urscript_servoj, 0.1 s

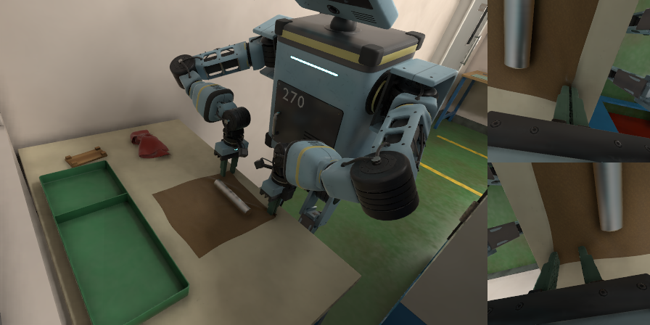R joints 74 38 -102 131 56 -83 8, 251 -132 869, 2 0 -100, 100 -1 2, 32. L joints 91 25 -121 129 59 -69 23, 241 95 863, 3 -1 -100, -100 -1 -3, 2. Torso joints 511. Base. Camera 790 492 1465, -58 -60 -55, -77 62 15
servoj([1.2984, 0.6676, -1.7884, 2.2930, 0.9766, -1.4557, 0.1365]) # right
rq_move(181) # right
servoj([1.5858, 0.4349, -2.1137, 2.2598, 1.0279, -1.2079, 0.4062]) # left
rq_move(251) # left
set_torso([0.511])
set_base([0.000, 0.000, 0.0000])

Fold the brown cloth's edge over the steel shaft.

servoj([1.3016, 0.6666, -1.7827, 2.2731, 0.9932, -1.4475, 0.1163]) # right
rq_move(167) # right
servoj([1.5837, 0.4343, -2.1154, 2.2575, 1.0265, -1.2072, 0.4057]) # left
rq_move(245) # left
set_base([0.000, 0.000, 0.0001])
